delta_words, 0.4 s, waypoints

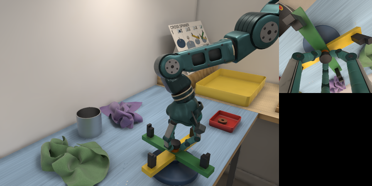R 108 396 537, -15 99 5, -95 -15 28, 28, tips 0 -22 151, 18 11 151, -20 12 152. Camera 487, 0 39 92, 100 0 0

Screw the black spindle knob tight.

R up 2 away 1 cw 29 close 15t500521489i474485483m530482480
